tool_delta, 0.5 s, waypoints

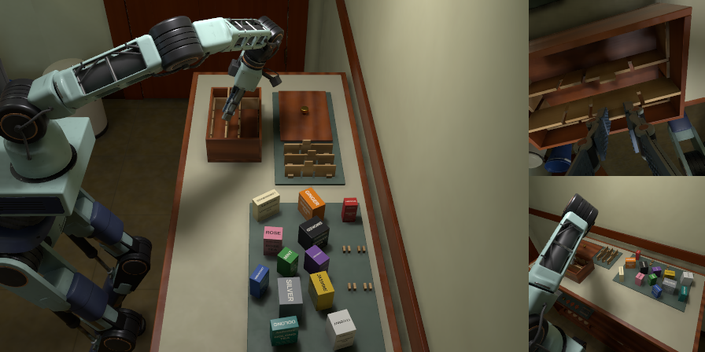R -101 960 1235, -40 92 2, 1 2 -100, 23. Base. Camera 1077, 0 71 71, 100 -1 0

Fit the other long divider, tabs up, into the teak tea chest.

R505499512500500500488 B500500500
